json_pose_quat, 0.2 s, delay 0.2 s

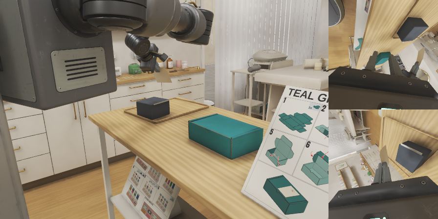R 649 120 1126, 79 21 -57, -56 -15 -82, 0. L 427 273 1076, 36 -61 -71, 88 -4 48, 33. Base. Camera -258 -598 1271, 76 58 -28, 59 -80 -5
{"right": {"position": [0.649, 0.120, 1.126], "rotation": [0.365, -0.703, 0.542, -0.282], "gripper": 0.000}, "left": {"position": [0.427, 0.273, 1.076], "rotation": [0.379, 0.719, 0.580, -0.054], "gripper": 0.033}, "base": [0.000, 0.000, 0.000]}

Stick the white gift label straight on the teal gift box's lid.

{"right": {"position": [0.649, 0.119, 1.126]}, "base": [-0.007, 0.000, -0.070]}
